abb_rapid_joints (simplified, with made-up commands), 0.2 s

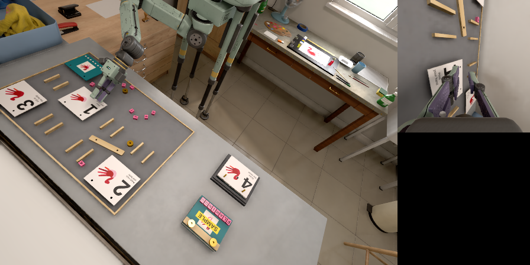R joints 66 106 -91 116 54 -54 -20, 857 -53 878, 81 -1 -59, 59 -1 81, 20. Torso joints 548. Base. Camera 1180 486 1554, -58 -14 -80, -56 79 26
MoveAbsJ [65.7,105.8,-90.8,116.3,53.9,-53.7,-19.5], v10, fine, tool0;
g_MoveTo 20.0;
Set_torso [547.8];
Set_base [0.0,0.0,0.0];

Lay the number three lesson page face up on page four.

MoveAbsJ [68.7,105.7,-92.1,110.0,59.8,-47.5,-28.9], v300, fine, tool0;
